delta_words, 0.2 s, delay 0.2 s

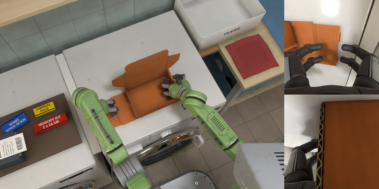R 132 1255 565, -30 70 65, -91 -1 -41, 7, tips 19 -13 128, 18 10 125, -18 8 130, -18 -12 130. L -158 1258 405, 17 98 8, -89 19 -41, 45, tips 18 30 131, 18 -30 131, -18 -30 130, -18 30 130. Base. Camera 1274, 0 93 37, 100 0 0

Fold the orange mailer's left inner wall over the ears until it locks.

R right 2 down 16 away 1 tipaway 3 cw 1 tipleft 1 close 2t500503499i500500500m500487492r500512493 L right 1 down 8 away 1 tipaway 0 open 1t500500500i500500500m500500500r500500500
